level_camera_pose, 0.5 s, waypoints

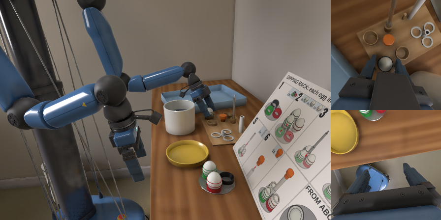R -99 366 495, 19 98 2, 4 1 -100, 94. L 180 419 940, 41 86 -30, -59 0 -81, 55. Base. Camera 463, -3 39 92, 100 7 0
R475591374519598502504501400094 L545605485541586470441500419055 B500500500

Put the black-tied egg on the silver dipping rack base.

L545606485541586470441500419046
